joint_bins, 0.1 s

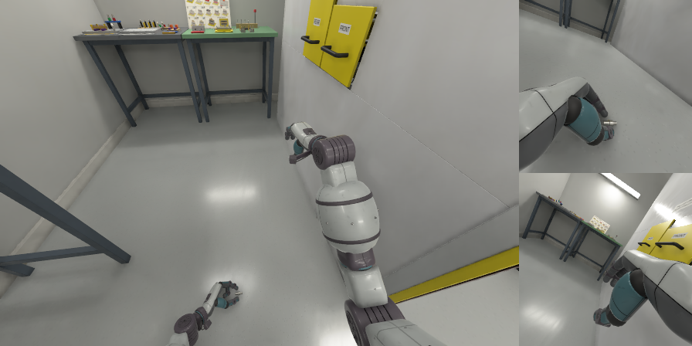R joints 61 11 -3 119 9 -68 8, 859 -207 642, 51 7 -86, 86 2 51, 67, tips 22 14 153, 30 101 155, 6 102 155. L joints 32 11 -12 63 109 -31 -57, 512 89 18, 4 -77 -63, -100 -4 -1, 12, tips 23 -35 154, 23 -81 155, 9 -54 93. Torso joints 129. Base. Head -7 45. Camera 313 -10 1058, 70 -9 -71, -12 -99 0

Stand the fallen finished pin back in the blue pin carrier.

128 128 128 128 128 128 128 144 128 128 128 128 128 128 128 128 128 128 128 128 128 128 128 128 13 129 125 128 129 129 128 128 128 128 128 128 128 128 128 128
